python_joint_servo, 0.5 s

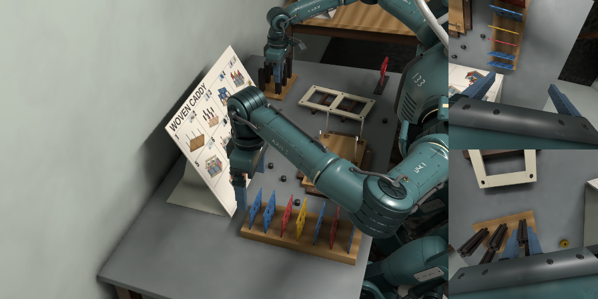R joints 109 38 -120 77 -71 76 -143, 552 -260 74, 0 0 -100, 6 100 0, 18. L joints 130 70 -113 98 105 -103 27, 418 399 215, 0 0 -100, 0 100 0, 110. Torso joints 279. Base. Camera 141 1118 954, 32 -70 -63, -93 -36 -8
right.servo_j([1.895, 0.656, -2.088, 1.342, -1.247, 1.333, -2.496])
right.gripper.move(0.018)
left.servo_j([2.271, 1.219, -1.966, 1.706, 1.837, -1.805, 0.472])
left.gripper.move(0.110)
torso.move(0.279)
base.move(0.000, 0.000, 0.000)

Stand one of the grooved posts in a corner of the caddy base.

right.servo_j([1.970, 0.656, -2.048, 1.325, -1.214, 1.437, -2.507])
right.gripper.move(0.000)
